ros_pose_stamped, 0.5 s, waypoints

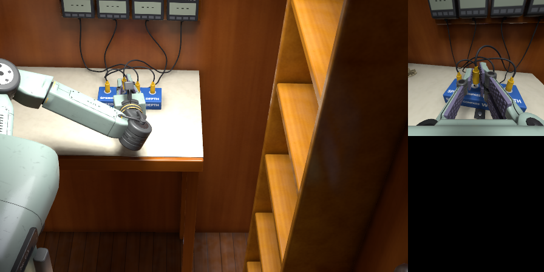R 840 -139 93, 93 34 -10, 35 -94 0, 13. Camera -551 -512 1206, 74 7 -67, 14 -99 6
pose: {position: {x: 0.8404, y: -0.1388, z: 0.0934}, orientation: {x: -0.730, y: -0.129, z: -0.661, w: 0.119}}
gripper: {position: 0.0132}

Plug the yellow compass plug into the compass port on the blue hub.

pose: {position: {x: 0.8650, y: -0.1255, z: 0.0819}, orientation: {x: -0.731, y: -0.129, z: -0.659, w: 0.119}}
gripper: {position: 0.0000}
